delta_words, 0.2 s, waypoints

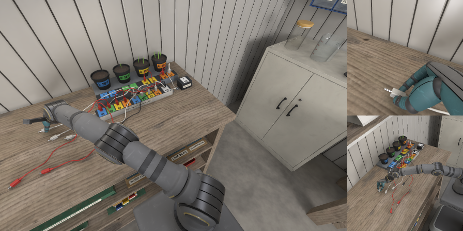R -556 544 404, -47 84 -28, -51 0 86, 3, tips 13 28 104, 13 48 105, 6 38 53. Base. Head -30 49. Camera 570, 0 75 66, 100 0 0

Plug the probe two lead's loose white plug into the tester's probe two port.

R left 2 down 12 near 1 tipaway 0 close 3t500508497i501493497m500500500 B500501500 E502500
